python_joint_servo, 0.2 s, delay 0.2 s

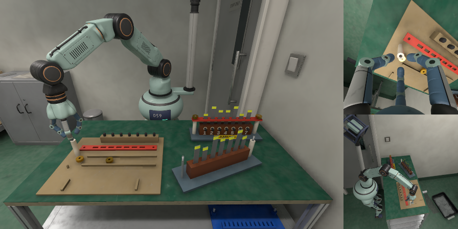R joints 34 43 73 2 61 -126, 503 -340 120, -1 0 -100, -3 100 0, 33, tips 0 -25 146, 21 12 146, -21 12 146. Torso joints 313. Base. Camera 1039 66 493, -88 1 -47, 1 100 0
arm.servo_j([0.589, 0.750, 1.269, 0.042, 1.064, -2.204])
arm.gripper.move(0.033)
arm.move_thumb(0.000, -0.025, 0.146)
arm.move_index(0.021, 0.012, 0.146)
arm.move_middle(-0.021, 0.012, 0.146)
torso.move(0.313)
base.move(0.000, 0.000, 0.000)

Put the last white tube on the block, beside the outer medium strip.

arm.servo_j([0.600, 0.761, 1.269, 0.051, 1.041, -2.222])
arm.gripper.move(0.032)
